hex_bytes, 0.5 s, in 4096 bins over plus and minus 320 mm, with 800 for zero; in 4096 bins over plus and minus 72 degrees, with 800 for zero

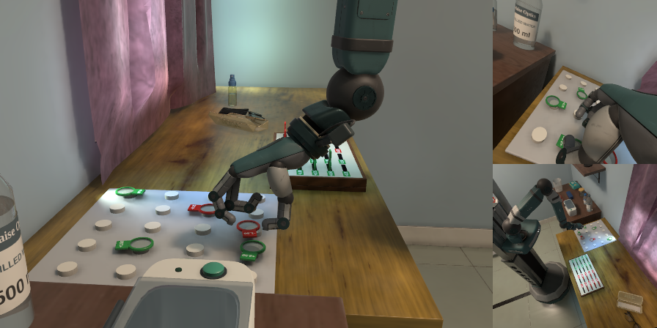R 4 295 573, -15 95 -29, -97 -8 23, 22, tips 17 21 107, 17 73 109, 7 44 74. Base. Camera 354, 0 33 94, 100 0 0

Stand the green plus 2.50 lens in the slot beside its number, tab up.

8008008008008008004447F97378567FD8C2842800800800800800800
